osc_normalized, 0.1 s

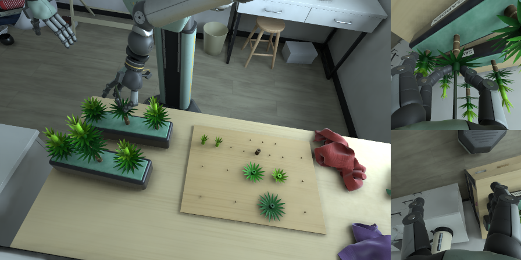R 371 -319 251, 0 0 -100, 0 100 0, 126, tips 0 -75 145, 23 74 147, 0 74 147, -23 74 147. L 538 55 186, 47 -20 -86, 42 91 2, 13, tips 0 16 145, 23 -78 145, 0 -14 147, -23 -78 145. Base. Camera 941 411 805, -54 -11 -84, -31 95 8

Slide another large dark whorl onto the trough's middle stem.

[0.000, 0.000, 0.000, 0.000, 0.000, 0.000, -1.00, 0.000, 0.000, 0.000, 0.000, 0.000, 0.000, 0.000, 0.000, 0.000, 0.000, 0.000, 0.000, -0.010, 0.004, 0.036, 0.000, 0.000, 0.000, 0.78, 0.000, 0.008, 0.002, 0.000, 0.000, 0.000, 0.000, -0.007, 0.003, 0.000, 0.000, 0.000, 0.000, 0.000, 0.000]
